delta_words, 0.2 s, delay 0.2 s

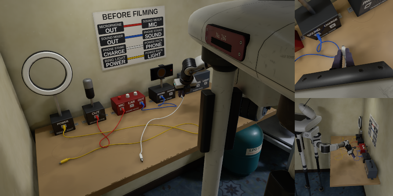R 158 502 1050, -10 87 48, 98 -1 21, 12. Base. Camera 583, -3 44 90, 100 7 0

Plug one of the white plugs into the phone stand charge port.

R left 1 down 18 away 78 ccw 16 close 9 B500500500
